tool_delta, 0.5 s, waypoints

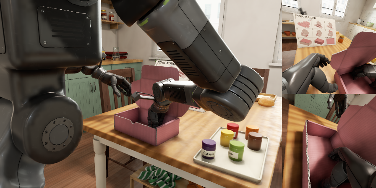R 56 336 795, 0 100 1, -14 -1 99, 77, tips 14 -1 124, 21 92 125, 4 91 124, -13 93 121, -27 93 108. L -74 219 968, 52 71 -48, -68 -1 -74, 70, tips 15 -4 124, 21 -89 125, 4 -90 125, -13 -90 122, -28 -92 108. Base. Camera 353, 0 22 97, 100 -1 0

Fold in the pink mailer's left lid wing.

R501500505500500500499t502504501i500500500m501504501r500500500l499501500 L519546517501500500499t500500500i500501500m500500500r500500500l500499500 B500500500
